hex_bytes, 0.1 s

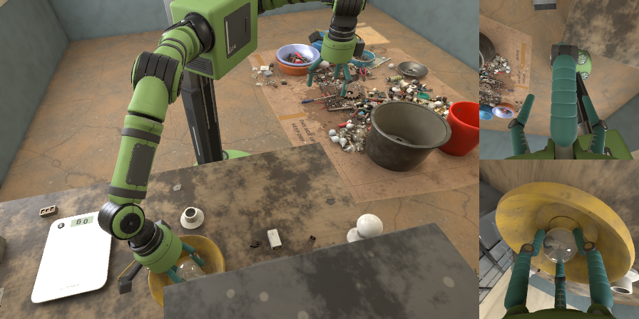R -143 636 220, 39 91 -12, -87 41 27, 52. L 246 460 697, 0 100 0, -54 0 -84, 102. Camera 669, -3 74 67, 100 4 0

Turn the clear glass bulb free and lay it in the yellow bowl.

7F68057FE7F67F3805630800800800800800800000
